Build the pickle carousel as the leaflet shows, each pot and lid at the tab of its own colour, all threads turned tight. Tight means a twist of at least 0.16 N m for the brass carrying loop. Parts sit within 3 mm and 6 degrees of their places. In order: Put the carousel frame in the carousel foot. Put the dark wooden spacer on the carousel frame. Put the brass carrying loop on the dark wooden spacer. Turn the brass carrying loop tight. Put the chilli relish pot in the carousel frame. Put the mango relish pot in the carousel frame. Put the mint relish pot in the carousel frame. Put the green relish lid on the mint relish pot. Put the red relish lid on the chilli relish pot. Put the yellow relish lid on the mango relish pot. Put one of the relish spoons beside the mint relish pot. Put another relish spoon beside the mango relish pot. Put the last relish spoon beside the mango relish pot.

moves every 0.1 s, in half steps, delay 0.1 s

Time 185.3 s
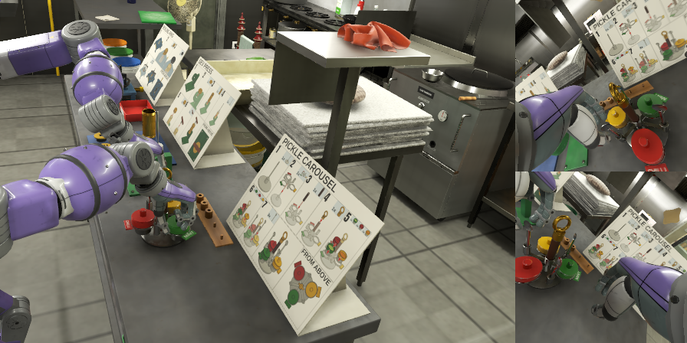C529 R471650448502600495575502566025t515527624i524566626m507566625r490540566e417595367 L446649493501600502422502438024t515473624i524434625m506434625r490460565e393579542

hold
hold
R514500474 L500480500
R527500447 L498462505
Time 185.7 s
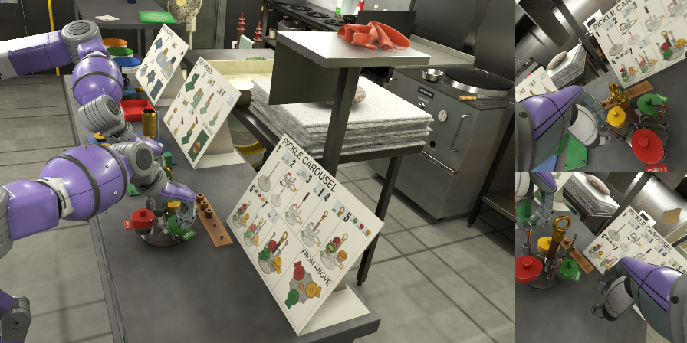C529 R471650447502600495575502566025t515527624i524566626m507566625r490540566e416595366 L446648493501600502422502438024t515473624i524434625m506434625r490460566e393578542

R531500435 L485464529
R527500441 L472480557e466480558
R517500466 L463492578498500501500e455486574
L458500586e444488579
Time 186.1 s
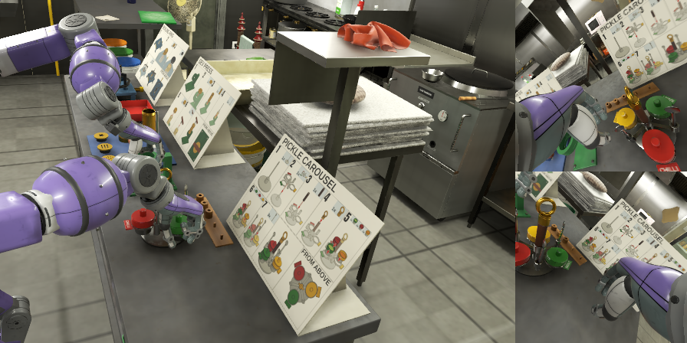C529 R477650434502600495575501566025t515527624i524566626m507566625r490540566e411596362 L442642501501600502422502438024t515473624i524434625m506434625r490460566e386574552

L455502592
R500498500 L460500581
L474498550
hold
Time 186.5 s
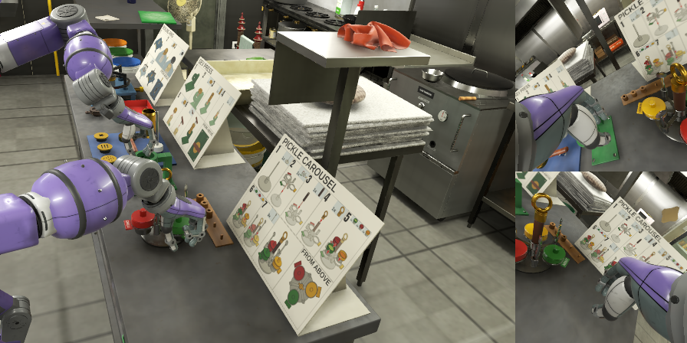C529 R477649434502600495575501566025t515527624i524566626m507566625r490540566e411597362 L433642520501600501422502438024t515473624i524434625m506434625r490460566e374574567

hold
hold
hold
hold
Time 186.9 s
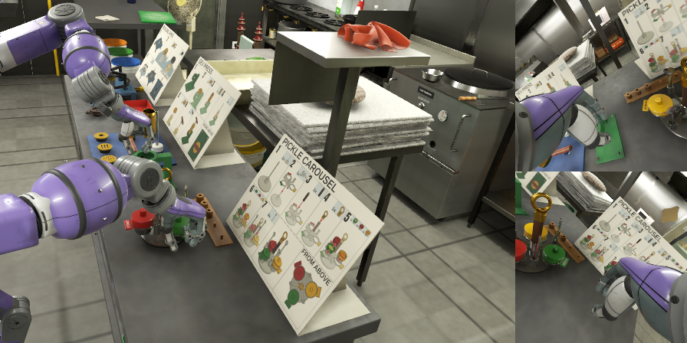C529 R478650434502600495575502566025t515527624i524566626m507566625r490540566e412597362 L432642520501600502422502438024t515473624i524434625m506434625r490460566e374574566

hold
hold
hold
hold
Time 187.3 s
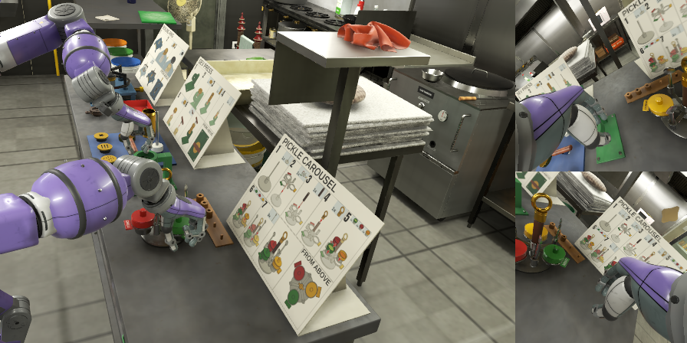C529 R477650434502600495575502566025t515527624i524566626m507566625r490540566e412597362 L432642520501600502422502438024t515473624i524434625m506434625r490460566e374574566

hold
hold
hold
hold
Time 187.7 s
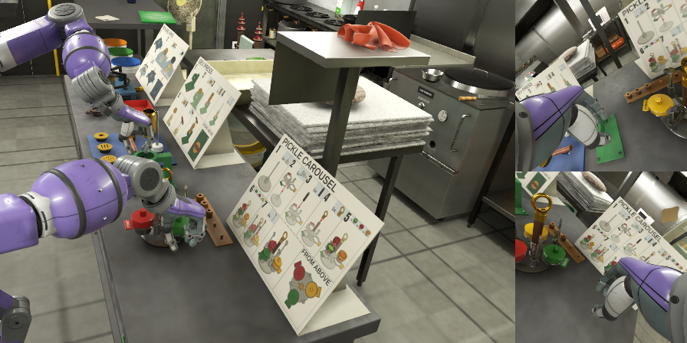C529 R477650434502600495575502566025t515527624i524566626m507566625r490540566e412597362 L432642520501600502422502438024t515473624i524434625m506434625r490460566e374574566

done
